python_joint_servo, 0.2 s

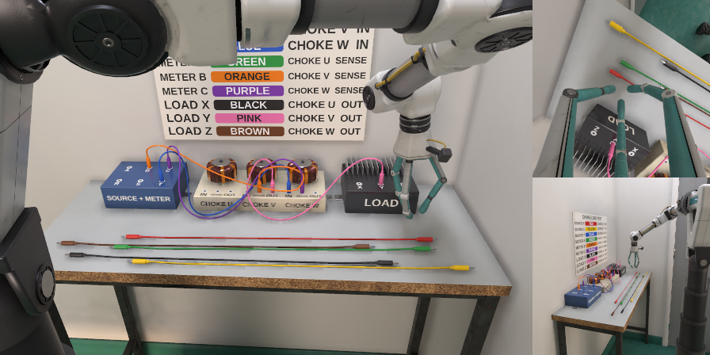R joints 27 91 -62 93 80 -58 -71, 339 -714 79, -3 -12 -99, 20 97 -12, 25, tips 0 -19 200, 16 10 200, -16 9 200. Torso joints 542. Base. Camera -383 -293 616, 86 -10 -50, -14 -99 -3
arm.servo_j([0.479, 1.583, -1.084, 1.619, 1.402, -1.007, -1.236])
arm.gripper.move(0.025)
arm.move_thumb(0.000, -0.019, 0.200)
arm.move_index(0.016, 0.010, 0.200)
arm.move_middle(-0.016, 0.009, 0.200)
torso.move(0.542)
base.move(0.000, 0.000, 0.000)

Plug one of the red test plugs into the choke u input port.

arm.servo_j([0.466, 1.582, -1.095, 1.602, 1.385, -0.976, -1.263])
arm.move_index(0.016, 0.010, 0.199)
arm.move_middle(-0.017, 0.010, 0.200)
